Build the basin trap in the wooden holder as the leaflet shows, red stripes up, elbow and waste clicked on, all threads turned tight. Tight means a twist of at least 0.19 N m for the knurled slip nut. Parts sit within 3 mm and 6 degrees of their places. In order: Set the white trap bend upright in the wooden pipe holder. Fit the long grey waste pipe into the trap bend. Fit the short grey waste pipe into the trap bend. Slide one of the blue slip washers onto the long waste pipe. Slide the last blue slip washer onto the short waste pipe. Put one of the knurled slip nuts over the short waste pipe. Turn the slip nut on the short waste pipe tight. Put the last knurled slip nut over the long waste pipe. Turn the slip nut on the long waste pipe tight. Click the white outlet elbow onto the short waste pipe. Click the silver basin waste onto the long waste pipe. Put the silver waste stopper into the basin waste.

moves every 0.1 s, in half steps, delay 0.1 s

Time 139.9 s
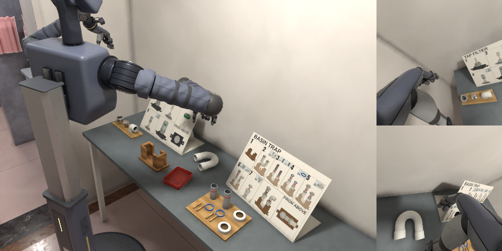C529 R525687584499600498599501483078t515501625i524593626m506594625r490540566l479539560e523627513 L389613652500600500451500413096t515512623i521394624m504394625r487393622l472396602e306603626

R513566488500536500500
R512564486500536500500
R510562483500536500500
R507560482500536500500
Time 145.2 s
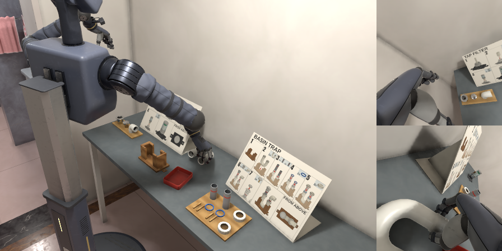C529 R526732569497599487580495440035t515520624i525569626m507569625r490543556l478542551e509647521 L389613652500600500451500413096t515512623i521394624m504394625r487393622l472396602e306603626

R496492501490464500500
R495492504489464498500e510488503
R496492505489464498500
R496490508489466498500
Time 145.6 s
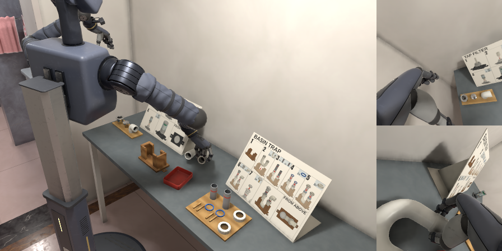C529 R526731570502598478593490465035t515520624i525569626m507569625r490543556l478542551e511645521 L389613652500600500451500413096t515512623i521394624m504394625r487393622l472396602e306603626

R495490506486466498500
R493488508486466495500
R492488509486464495500
R490488510486464495500
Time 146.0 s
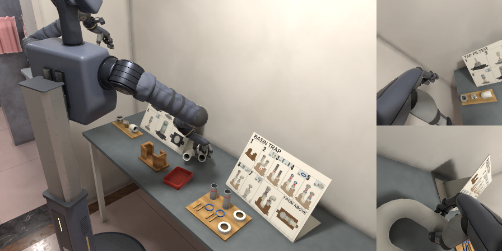C529 R525728571511595470599486491035t516520624i525569626m507569625r490543556l478542551e512643521 L389613652500600500451500413096t515512623i521394624m504394625r487393622l472396602e306603626

R491488512488466494500
R491488514487466492500
R490488513486466491500e502490513
R488488514486466491500e504488515
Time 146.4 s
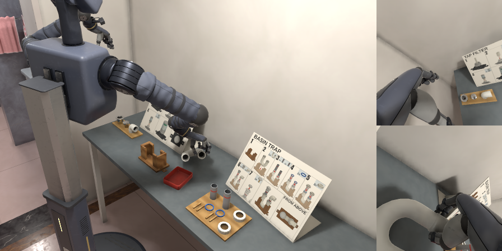C529 R523726573525590465596481519035t516519625i525569626m507569625r490543556l478542551e512642523 L389613652500600500451500413096t515512623i521394624m504394625r487393622l472396602e306603626

R488486514487468490500e502490513
R488486514487468490500
R486484515487468490500
R484486515486468488500
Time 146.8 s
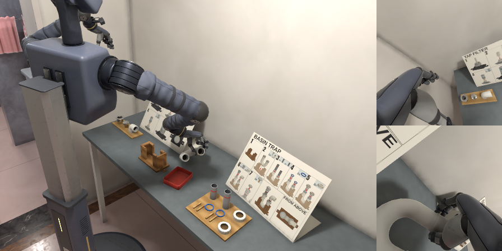C529 R521722577541584464587477545035t516519625i525569626m507569625r490543556l478542551e513640526 L389613652500600500451500413096t515512623i521394624m504394625r487393622l472396602e306603626

R485486516488466487500
R483484518488466487500
R480484517488468484500
R479484519488468484500e496492521
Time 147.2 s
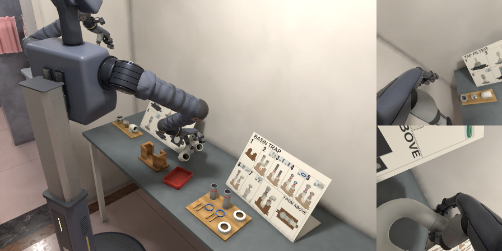C529 R518719580558575468570475567035t516519625i525569626m507569625r490543556l478542551e512638528 L389613652500600500451500413096t515512623i521394624m504394625r487393622l472396602e306603626

R479482519488468484500e499488521
R478482517488470484500e497490520
R476484515490470483500
R475482517490468483500
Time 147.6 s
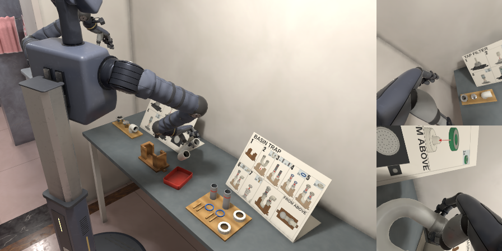C529 R514715585573564478549474583035t516519625i525569626m507569625r490543556l478542551e512637532 L389613652500600500451500413096t515512623i521394624m504394625r487393622l472396602e306603626

R470482517490468483500
R470482517491470482500
R469482516490470480500e495506504
R465480517490468480500e496514488
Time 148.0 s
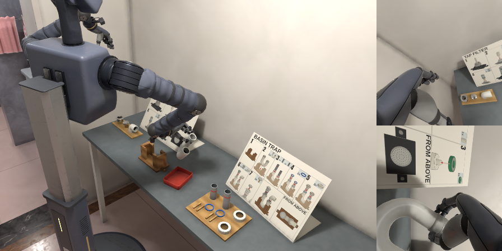C529 R508710589585552492524475594035t516519625i525569626m507569625r490543556l478542551e511635536 L389613652500600500451500413096t515512623i521394624m504394625r487393622l472396602e306603626

R462480513493468480500e498518481
R461480512494470479500e498518481
R456480511494470479500e497520480
R453478511494470479500e496518478
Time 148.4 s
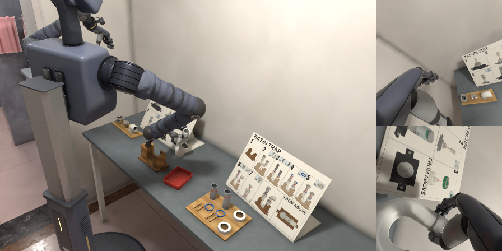C529 R500705593592538511497479598035t516519625i525569625m507569625r490543556l478542551e510639533 L389613652500600500451500413096t515512623i521394624m504394625r487393622l472396602e306603626

R449480509494468479500e496518478
R443480508494468479500e496514485
R438478504496468478500e494514489
R430478500497468480500e491516492
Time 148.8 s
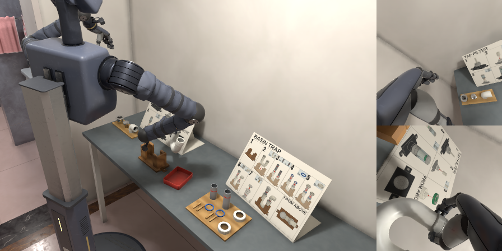C529 R488700595592524531472486595035t517519625i525569625m507568625r490543556l478542551e509643529 L389613652500600500451500413096t515512623i521394624m504394625r487393622l472396602e306603626

R424478495499468478500e490518490
R414478490499468478500e484520492
R406478486500470480500e481524492
R401478479501470482500e477530493
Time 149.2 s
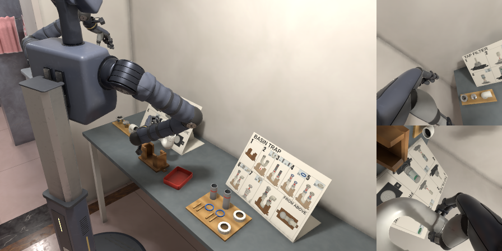C529 R470695595585510552448493585034t517519625i525569625m507568625r490543556l478542551e507647527 L389613652500600500451500413096t515512623i521394624m504394625r487393622l472396602e306603626

R402482476502472483500
R426498481500480487500
R456516488501488492500
R482514496
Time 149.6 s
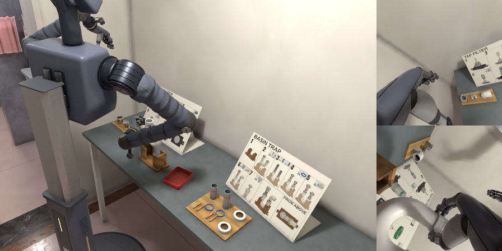C529 R451693591575501566434499575034t517519625i525569625m507568625r490543556l478542551e501653527 L389613652500600500451500413096t515512623i521394624m504394625r487393622l472396602e306603626

hold
hold
R502500499
R500500500499500498500
R500500500
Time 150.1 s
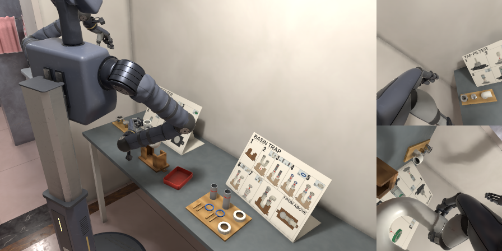C529 R450694590574500567433499574034t517519625i525569625m507568625r490543556l478542551e499654527 L389613652500600500451500413096t515512623i521394624m504394625r487393622l472396602e306603626

R501506502496500498500t504548478i496474490m498477490
R502516503490500497500
R502522503490500497500
R501524502
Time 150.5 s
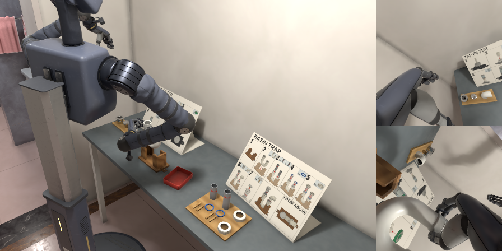C529 R450696591574501567433503574034t517520624i523570625m505568625r490543556l478542551e499654527 L389613652500600500451500413096t515512623i521394624m504394625r487393622l472396602e306603626

R500530500
R500542500e481512504
R500554500t503547479e476516505
R500560500e473520501
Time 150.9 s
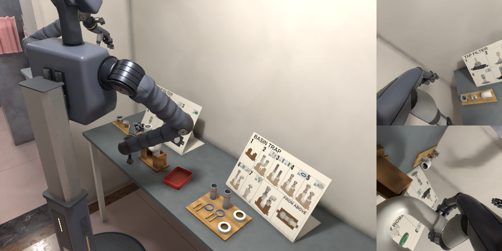C529 R451703591574502567433505574034t517520624i523570625m504568625r490543556l478542551e497656527 L389613652500600500451500413096t515512623i521394624m504394625r487393622l472396602e306603626

R500558500
R499550498
R499534498
R500516500t502547479
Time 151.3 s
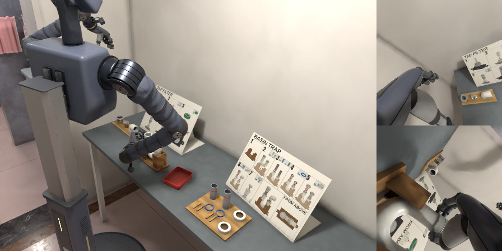C529 R451715591574502567433505574034t516520624i523570625m504568625r490543556l478542551e491660527 L389613652500600500451500413096t515512623i521394624m504394625r487393622l472396602e306603626

hold
hold
hold
Rt501526493i499486496m501487496
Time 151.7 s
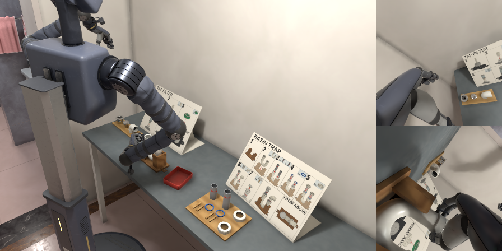C529 R451717591574502567433505574034t514520624i523569625m504569625r490543556l478542551e490661527 L389613652500600500451500413096t515512623i521394624m504394625r487393622l472396602e306603626

Rt501500500i500500501m500499500
Rt500499500i500502500m500501500
Rt500498500i500503500m499502500
Rt499498499i500503499m499504499
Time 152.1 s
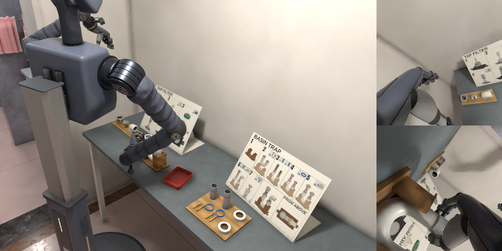C529 R451717591574502567433505574039t516517624i523572626m504570626r490543556l478542551e490661527 L389613652500600500451500413096t515512623i521394624m504394625r487393622l472396602e306603626

Rt499495500i500507500m500508500r500499502l500499501
Rt500490500i500512500m501513500r501496503l501497503
Rt500493500m502510500r500499505l500499504
Rt500497500i500505500r500499504l500499503
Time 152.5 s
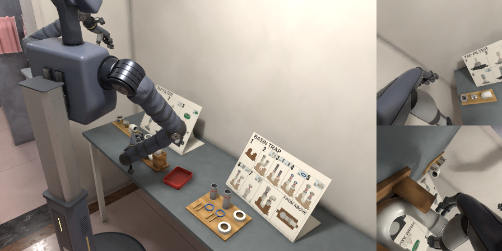C529 R451717591574502567433505574057t515509624i523582626m505581626r490541558l478540553e490661527 L389613652500600500451500413096t515512623i521394624m504394625r487393622l472396602e306603626

Rr500501505l500501504
Rt500501500m501501500r500499505l501499504
Rl501499504
Rr500500502
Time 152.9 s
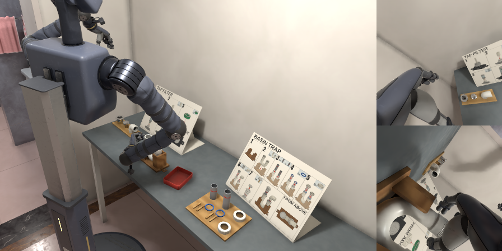C529 R451717591574502567433505574061t515509624i523584626m506584625r490540564l478539558e490661527 L389613652500600500451500413096t515512623i521394624m504394625r487393622l472396602e306603626

Rr500500501
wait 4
R487496490
R469488473
R466484455500504503500e490518467
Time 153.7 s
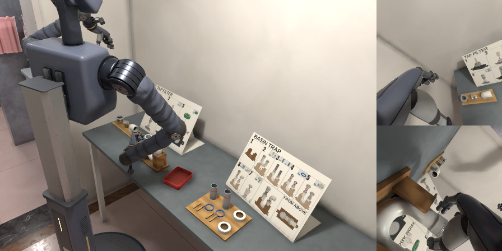C529 R450717590574502567433505574061t515509624i523584626m506584625r490540566l479539560e490661526 L389613652500600500451500413096t515512623i521394624m504394625r487393622l472396602e306603626

R481482444500514513500e494518452
R504484439500520520500
R525488446500524523500
R538492451498526524500
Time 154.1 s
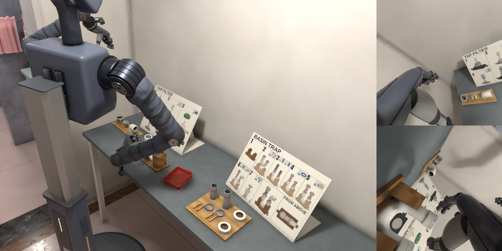C529 R446713579579509561439500579061t515509624i523584626m506584625r490540566l479539560e489664518 L389613652500600500451500413096t515512623i521394624m504394625r487393622l472396602e306603626

R545494453499526526500e520496437
R549494453502524526500
R554494452502524526500
R557494452502524526500
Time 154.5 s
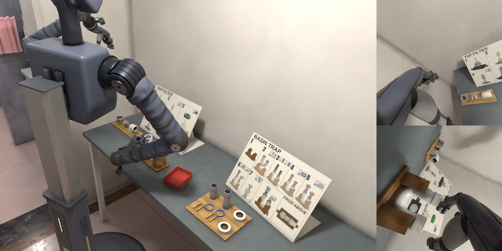C529 R457712567586528543459489590061t515509624i523584626m506584625r490540566l479539560e495662503 L389613652500600500451500413096t515512623i521394624m504394625r487393622l472396602e306603626

R559496453501524527500
R563496454501524527500e537468459
R565496453502524526500e541462461
R566494455502524526500
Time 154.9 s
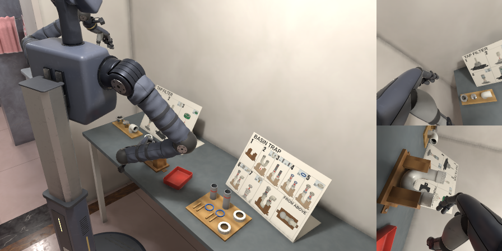C529 R469712557585544529476483596061t515509624i523584626m506584625r490540566l479539560e501657496 L389613652500600500451500413096t515512623i521394624m504394625r487393622l472396602e306603626

R568496454502522526500
R569498452503522528500
R571498451503524528500
R573496454503524528500e537432459
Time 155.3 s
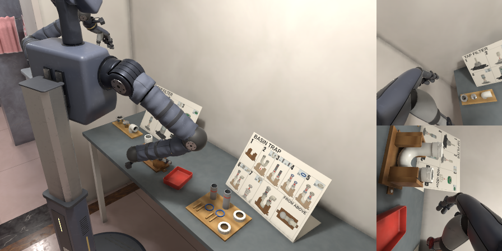C529 R484712547578560516497478598061t515509624i523584626m506584625r490540566l479539560e510646486 L389613652500600500451500413096t515512623i521394624m504394625r487393622l472396602e306603626

R573496454503522528500e537426462
R573498454503522528500
R575498453505524526500
R575498453505524526500
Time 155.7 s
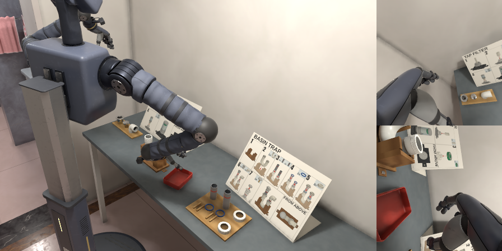C529 R499712536565576505519478596061t515509624i523584626m506584625r490540566l479539560e518631476 L389613652500600500451500413096t515512623i521394624m504394625r487393622l472396602e306603626

R572498453506522528500
R572496453506522528500
R572496453505524526500
R571498451507524525500
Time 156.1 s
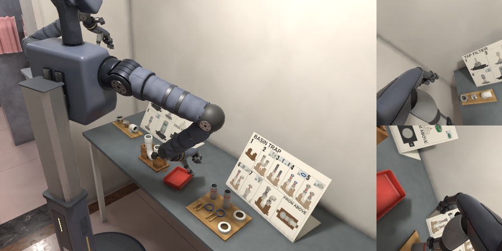C529 R515712526548587498539480590061t515509624i523584626m506584625r490540566l479539560e521614468 L389613652500600500451500413096t515512623i521394624m504394625r487393622l472396602e306603626

R569498452507524525500
R567498452507526525500
R565498453507526525500
R564498452508524524500
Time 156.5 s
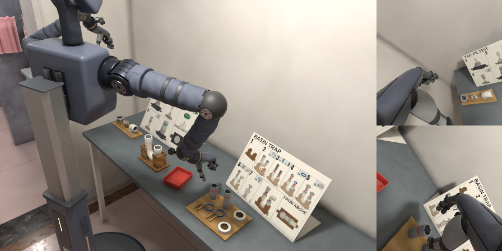C529 R530712516530595495559486579061t515509624i523584626m506584625r490540566l479539560e520600463 L389613652500600500451500413096t515512623i521394624m504394625r487393622l472396602e306603626

R562498453508526524500
R558498454507526522500
R555498453507526522500
R545504461507522520500
